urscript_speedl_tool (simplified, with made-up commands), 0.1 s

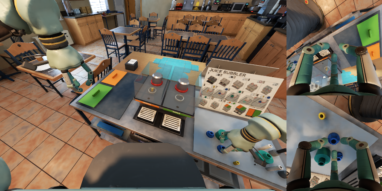R 443 559 159, -1 100 0, -90 0 43, 39, tips 0 -27 147, 24 14 147, -23 14 146. L -253 251 303, 0 100 1, -93 0 37, 30, tips 0 23 147, 20 -11 147, -20 -12 147. Base. Camera 616, 0 72 70, 100 0 0

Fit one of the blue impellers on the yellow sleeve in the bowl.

right: speedl(in_tool([0.000, 0.003, 0.061, 0.00, 0.00, 0.00]), a=5)
right: rq_move(204)
right: set_thumb([0.000, 0.009, 0.000])
right: set_index([0.000, 0.000, 0.000])
right: set_middle([0.000, 0.000, 0.000])
left: speedl(in_tool([0.000, 0.000, 0.000, 0.00, 0.00, 0.00]), a=5)
left: rq_move(201)
left: set_thumb([0.000, 0.000, 0.000])
left: set_index([0.000, 0.000, 0.000])
left: set_middle([0.000, 0.000, 0.000])
set_base([0.000, 0.000, 0.00])
